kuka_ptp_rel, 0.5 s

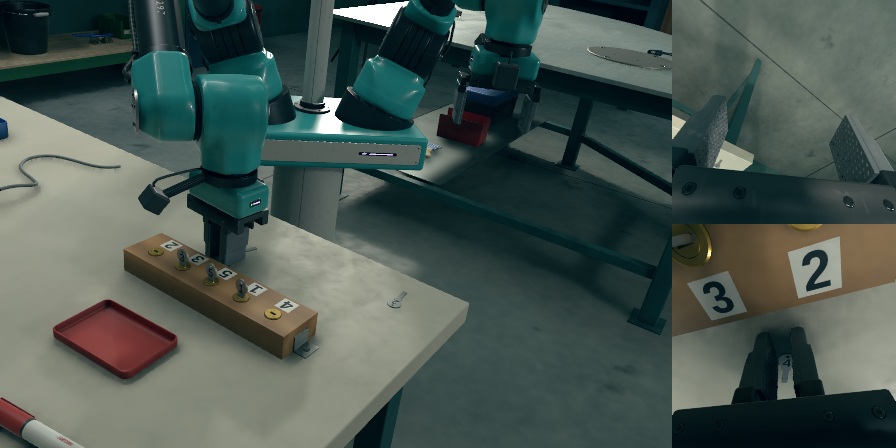R joints 7 50 77 155 -53 60, 711 -243 862, 0 0 -100, -78 -63 0, 16. L joints -18 26 114 -26 49 21, 551 170 1007, 0 0 -100, 27 96 0, 94. Camera 1447 -294 1289, -86 23 -45, 20 97 12

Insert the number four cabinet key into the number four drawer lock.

R: PTP_REL {A1 -1.35, A2 -1.04, A3 0.45, A4 -4.10, A5 0.43, A6 2.79}
R: GRIP(9.2)
